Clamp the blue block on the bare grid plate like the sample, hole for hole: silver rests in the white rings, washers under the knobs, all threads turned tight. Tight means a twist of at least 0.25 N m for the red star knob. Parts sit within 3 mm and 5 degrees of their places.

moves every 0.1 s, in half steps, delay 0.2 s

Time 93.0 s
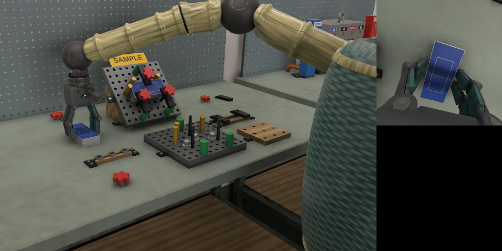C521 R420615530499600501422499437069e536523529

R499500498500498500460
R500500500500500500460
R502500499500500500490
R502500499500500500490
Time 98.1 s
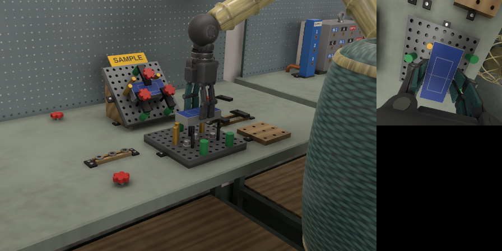C521 R510593521499600499563500422058e610486569

R501506497
R499506498
R500508500
R500508500
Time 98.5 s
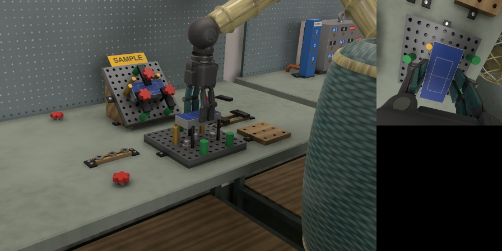C521 R510595521499600498563500422058e609487570

R500506500
R500506500
R502508499
R502508499
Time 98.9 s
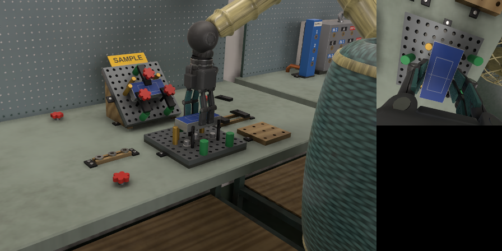C521 R510597521499600499563500422058e608488570

R502506499
R500508500
R500508500
R500508500
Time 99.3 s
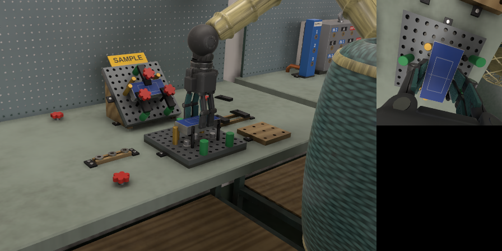C521 R510600521499600499563500422058e607488571

R500508500
R500508500
R500508500
R500506500
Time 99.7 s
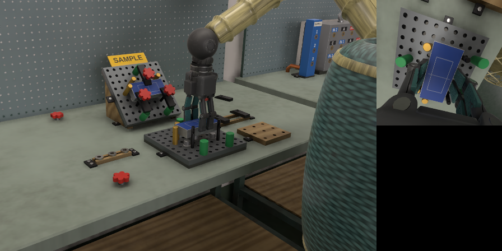C521 R510602521499600498563500422058e606489571

R500506500
R500508500e497510508
R500508500e497510508
R500504500e499504503
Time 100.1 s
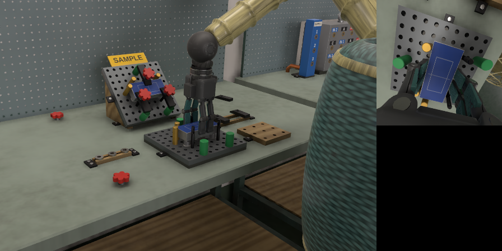C521 R510605521499600499563500422058e605490571

R500502500e500502500
hold
hold
hold
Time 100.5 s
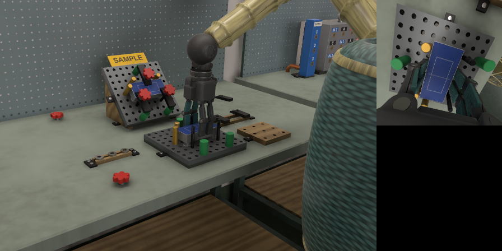C521 R509606521499600499563500422058e605491572

R500496500
hold
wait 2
R500500500500500500512
hold
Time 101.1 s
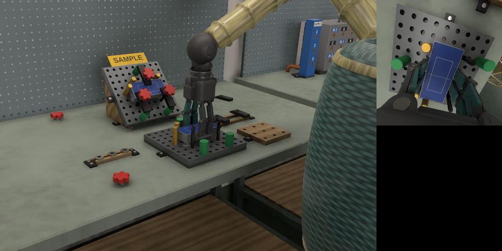C521 R509606521499600498563500422058e605491572

hold
hold
R498498501
R498486501
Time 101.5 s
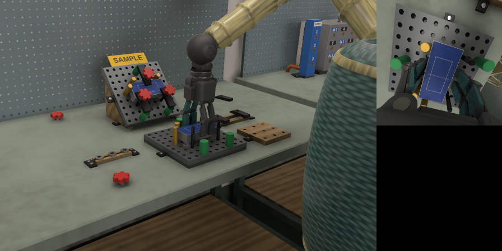C521 R510606521499600499563499422069e604491571

R499470503
R500446500
R504428503e534480497
R508436527501508502500e545488507
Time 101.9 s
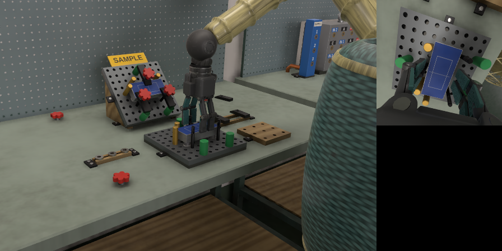C521 R509603521499600498563499422070e606490571

R512460558498516501500
R517488583498524501500
R522504598500530500500
R523510602502530499500e548512522
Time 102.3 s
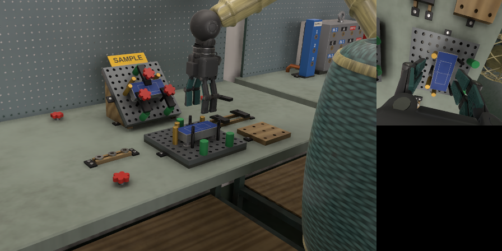C521 R511590530498600498556499417070e615487572

R521510603502530499467e544516524
R522512604500532500500e541516521
R521512603500532500500e539514517
R521510603502532499500e534516517
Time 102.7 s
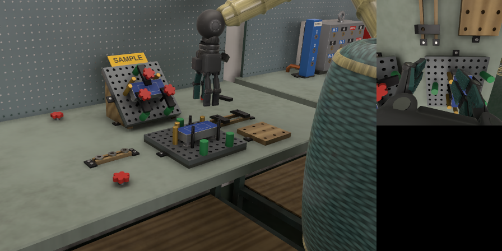C521 R516592553498600498536499407062e626490577

R521510601502530499500
R521512603502530499500
R521512603502532499500
R521510603500532500500e523520516
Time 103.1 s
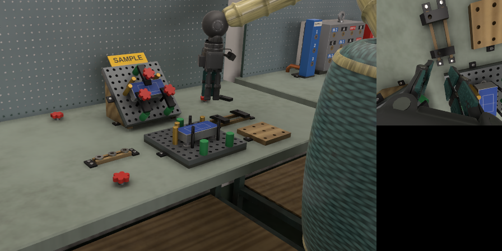C521 R521594575498600499512499401037e634493581

R521510603500530500500e521522517
R522512604502530499500e516520515
R521510603502532499500e510518511
R520510599502532499500e505518511
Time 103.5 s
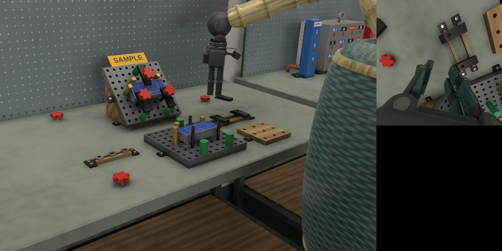C521 R526597599498600498489498401037e640498585

R521510601502530499500e503520512
R521512603502530499500e500520513
R522514604502532499500e495522513
R520518599502532499500e492526515
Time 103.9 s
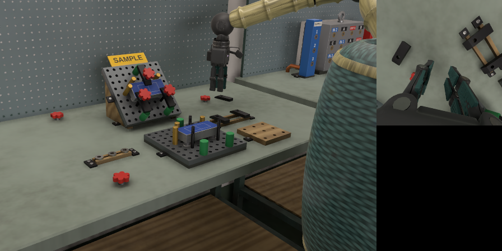C521 R531599621498600499465498406037e641502587

R518522595502530499500
R514526577503524501500
R510528555503518501500
R507524534502514499500
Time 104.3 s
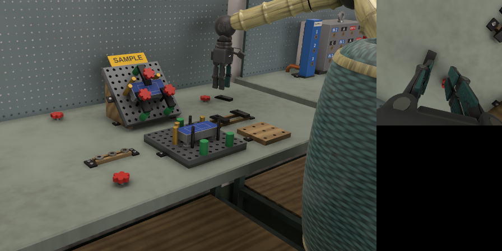C521 R535603641498600499447498415037e639508591

R501520517502510499500
R500514504
R500508500500502500500
R500502500
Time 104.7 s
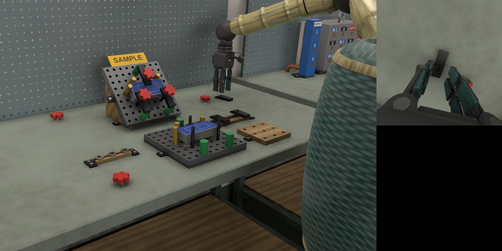C521 R537609649498600500438499422037e637512593

hold
hold
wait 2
R500514500
R501528502
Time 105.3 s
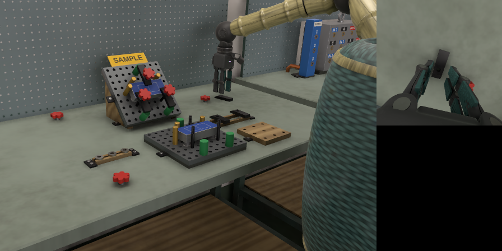C521 R537610650498600500437499423037e637512593

R501532502e500520509
R501524502
R500514500
R499508498
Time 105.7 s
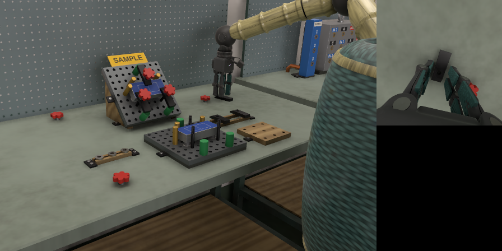C521 R537615650498600500437499423037e636515594

hold
hold
R500498500500500500463
hold
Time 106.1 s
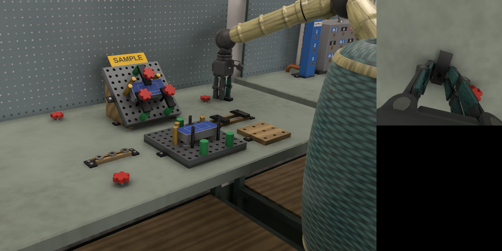C521 R537617650498600500437499423037e636516594

hold
hold
hold
hold
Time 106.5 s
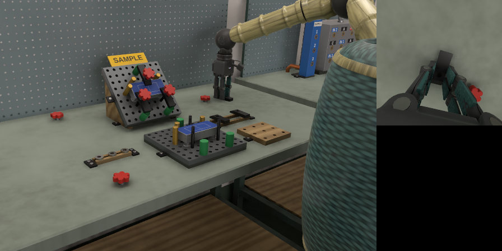C521 R537617650498600500437499423025e636516594

hold
hold
R498498496
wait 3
R500484500500498500500
R499470498500494500500
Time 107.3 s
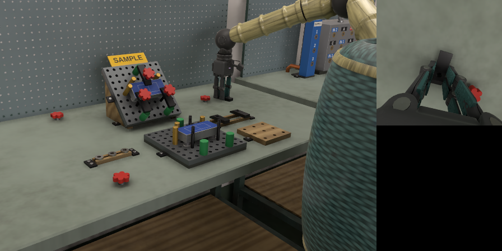C521 R537617650498600500437499423026e636516594

R496462486500486500500
R493460475500476500500
R489464463500468500500
R487472453500464500500e515488495
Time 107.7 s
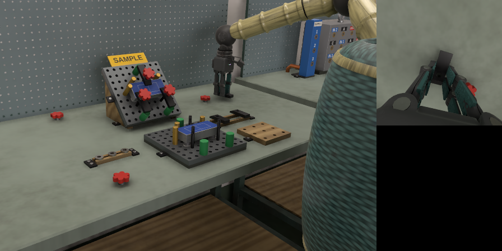C521 R537612649498600500441499419026e637514593

R486480447500462500500e514492496
R485482445500462500500e509490496
R484484443500462500500e507490497
R483486444500462500500e505492497
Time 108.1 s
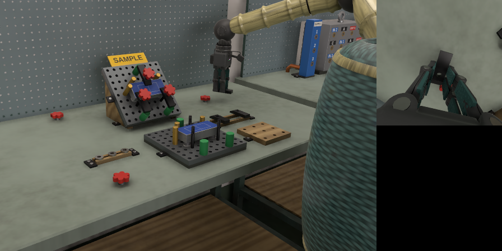C521 R534606640498600500464499407026e640511592

R485490445500462500500
R485490445498464501500
R484488443498464501500
R484490443500462500500
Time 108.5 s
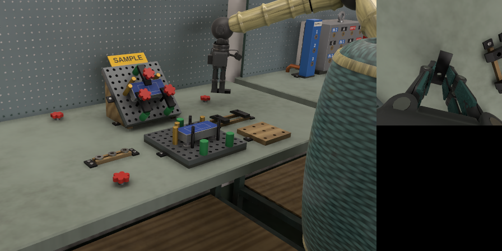C521 R531604628498600500493500400026e641509591

R484490446500462500500e497500499
R484492446499464498500e498502501
R485494445499464498500
R484492443500462500500
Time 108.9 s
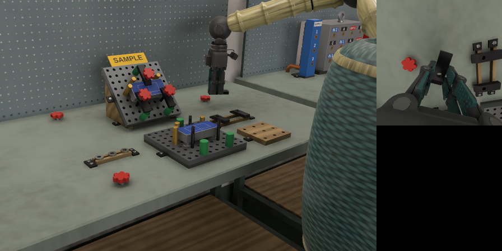C521 R527602615498600500521500402026e641507590

R484490443498462501500
R484490443498462501500
R485492445500462500500e491502500
R484490446500464500500e491502500
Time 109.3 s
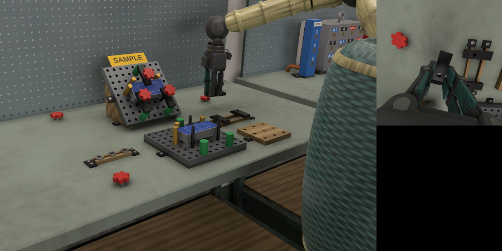C521 R524600603498600499548500412026e640506590

R484490443500464500500e488500499
R484492443500462500500
R484492443500462500500
R484492448500466500500
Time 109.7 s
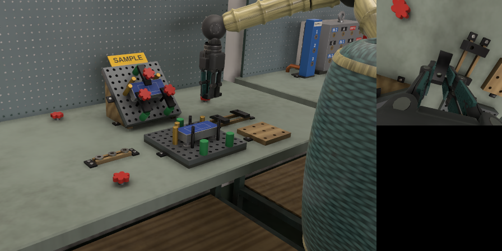C521 R521599591498600499570500429026e637506590

R491494467500480500500
hold
R500498500498498501500
hold
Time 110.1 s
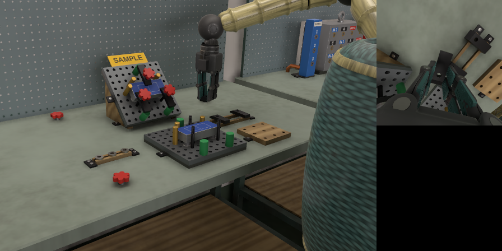C521 R518598581499600499585500447026e634505589

hold
R496498486500492500500
R493496477500484500500
R492494473502482499500e488502499
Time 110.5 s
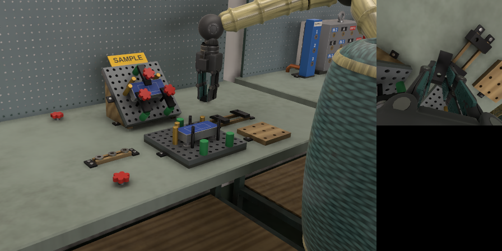C521 R518598581498600498585500448026e635506589

R490494469502480499500
R488494461500474500500
R486492451500468500500
R484492443500464500500
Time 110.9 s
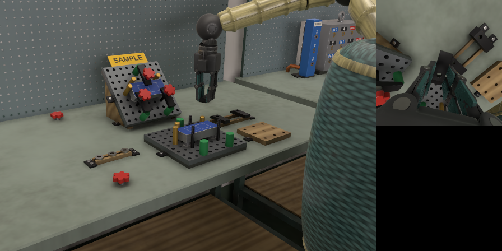C521 R517597576499600498591500458026e632506589

R484492443500462500500e475504498
R485492445500462500500
R485492445500462500500
R484492443500464500500
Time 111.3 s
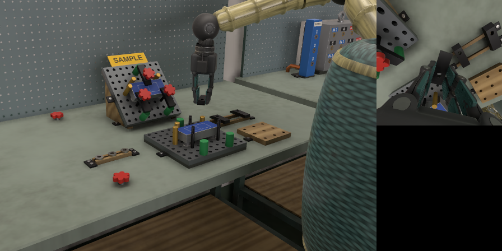C521 R513596564499600499599501485026e628505588

R483492444499464498500e471504496
R484492446497462499500e470506497
R484492446498462501500e471504496
R484490443501464502500e471502494
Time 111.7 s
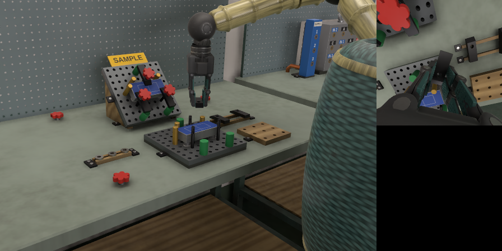C521 R510594553500600499599500510026e621505587

R484492443500464500500
R485492445500464500500
R484492448500464500500
R488494455500470500500
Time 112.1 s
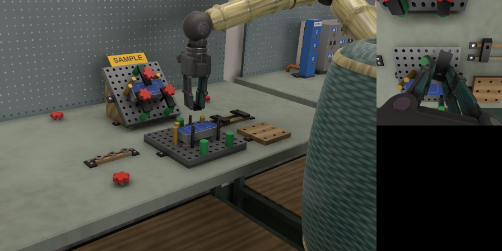C521 R506593540500600498591500541026e614506585

R490496465500478500500
R495504480500486500500e487510500
R498510492
R499510498
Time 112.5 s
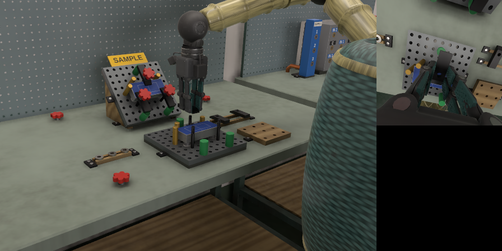C521 R503592530501600499579500561026e608505583

R500506500
hold
hold
hold
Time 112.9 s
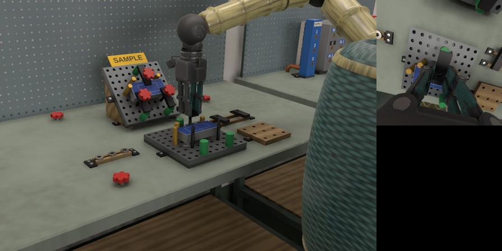C521 R503594529501600499578500563026e607507583

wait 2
R499500498
R501502497498500501500
R503504496
hold
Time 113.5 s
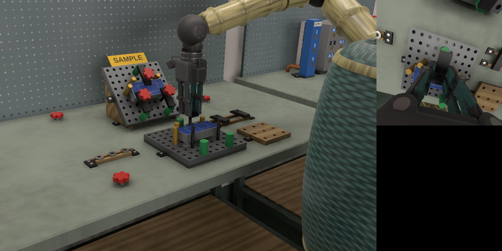C521 R503594529501600499578500563026e607507583

R502504499
R500508500
R500510500
R500508500
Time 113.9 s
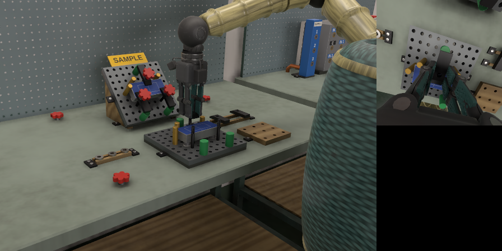C521 R504595528500600498578501563026e607507584

R499508498
R499510498
R500510500
R502508499
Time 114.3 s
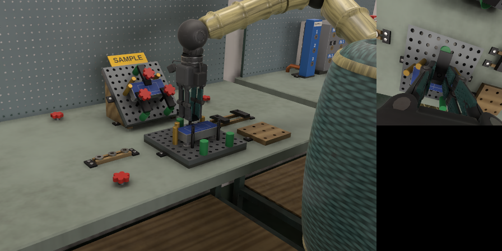C521 R503598528500600498578501563026e607508584

R502508499
R500508500
R498508501
R500508500
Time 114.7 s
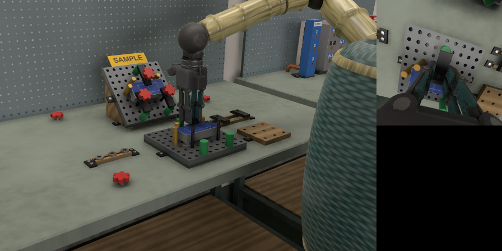C521 R504600528500600498578501563026e606509584

R499506498
hold
hold
hold
